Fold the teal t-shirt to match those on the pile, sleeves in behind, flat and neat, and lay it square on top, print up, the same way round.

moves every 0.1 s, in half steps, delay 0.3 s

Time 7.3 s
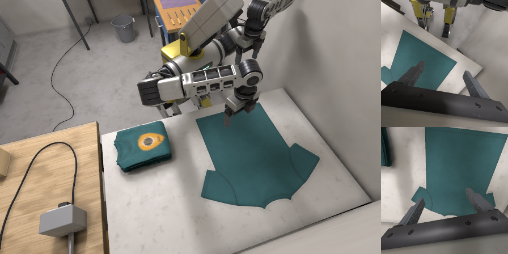C556 R541656364500600500582500558097e469613361 L558647432500600500582500557087e599607489

R473522458500506500495 L497546452499506502494
R473528455500506500500 L493548454499506502500
R473532452500508500495 L487552457500508500494
R470534450500508500500 L481554465500508500500
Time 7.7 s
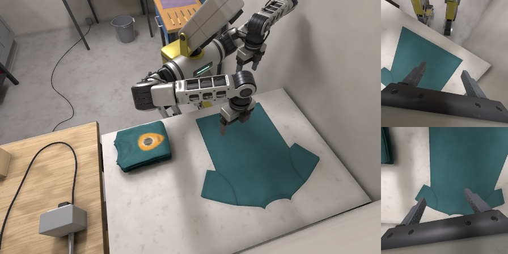C556 R535660356500600500584500554085e464615359 L558656423500600500584500554076e600609481

R468538448500508500493 L477556472500508500493e493504459
R469540447500508500500 L467558480500508500500e489500461
R471542448500508500494 L456560486500510500494
R472546449499510502500 L447560485497510500500
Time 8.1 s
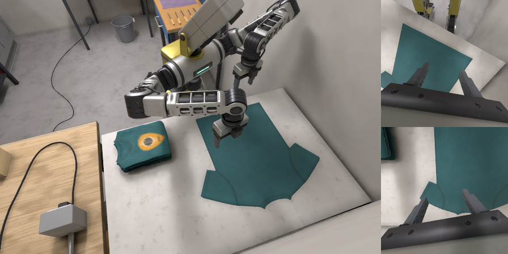C556 R529667345500600500587500549073e458621355 L554667415500600500587500549063e599610471

R472546449499510502493 L441558483499508502494
R474546451500508500500e484520491 L435556483500508500500
R475550452500508500493 L434556482500508500495
R477550456498508499500 L432554483499508502500
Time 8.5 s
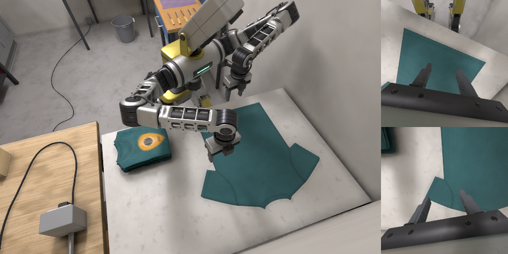C556 R523677334500600500590500543060e453626352 L543680412500600500591500543051e595611460

R480552459500508500494 L435552483499508502496e452506440
R480552462500508500500 L440548487500508500500e449506445
R483552464500508500495 L443544490500508500496e453510451
R485548468500508500500 L446540492499506502500
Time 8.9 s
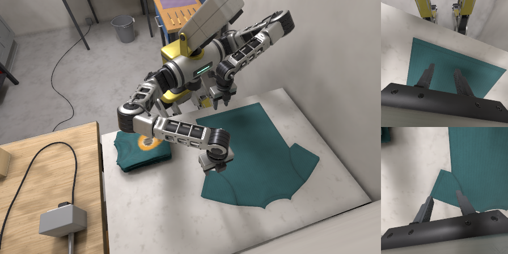C556 R518688325500600500593500538047e450631350 L529692408500600500593500537042e585612446

R488546471500506500495 L449536495499506502500
R488544474498506499500 L453532499500506500500
R490540478498506499497 L455530500500506500496
R492534482 L462524501
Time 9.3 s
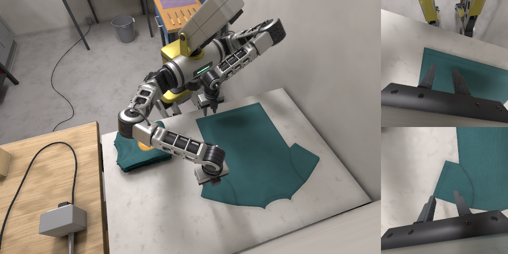C556 R514698318500600501595500533037e450636348 L517701407500600500595500532038e575615436

R493528483499504502500 L467520501499502502500
R496518489 L482512500499502502500
R500506497
hold
